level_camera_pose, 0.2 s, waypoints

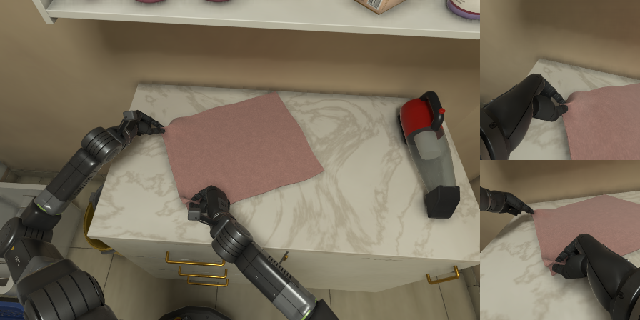R -117 755 312, -67 72 21, 28 -2 96, 0, tips 16 38 126, 16 57 127, 6 43 74, -10 40 65, -22 39 60. L -242 723 549, 63 72 28, 41 0 -91, 0, tips 17 -36 125, 17 -51 125, 6 -45 63, -10 -43 56, -22 -42 51. Camera 1631, 1 86 51, 100 -2 0
R471689328433572521528498596000t500500500i500500500m500500500r500500500l500500500 L440681387563572528541500409000t500500500i500500500m500500500r500500500l500500500

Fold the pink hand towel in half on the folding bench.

R469684326434572521528498596000t502522489i505472488m500500498r500500498l501500498 Lt504459477i508538475m500500501l501501501
